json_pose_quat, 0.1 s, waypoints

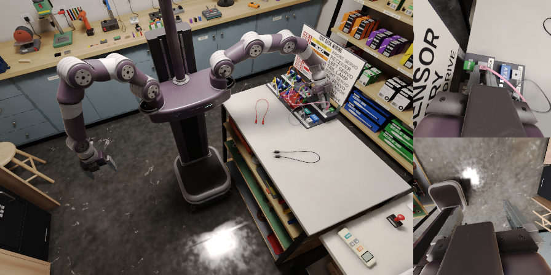R 237 -501 120, 0 0 -100, 0 -100 0, 94. L 284 713 84, 61 8 -79, 1 -100 -9, 15. Base. Camera 917 -177 978, -61 17 -78, 36 93 -8
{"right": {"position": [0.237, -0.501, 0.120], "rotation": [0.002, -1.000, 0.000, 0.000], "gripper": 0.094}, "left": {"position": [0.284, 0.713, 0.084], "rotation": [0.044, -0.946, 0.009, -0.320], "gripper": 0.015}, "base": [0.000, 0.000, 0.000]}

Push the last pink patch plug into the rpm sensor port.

{"right": {"position": [0.238, -0.499, 0.121], "rotation": [0.001, -1.000, 0.000, 0.000]}, "left": {"position": [0.286, 0.712, 0.070], "rotation": [0.041, -0.957, 0.001, -0.286], "gripper": 0.000}}
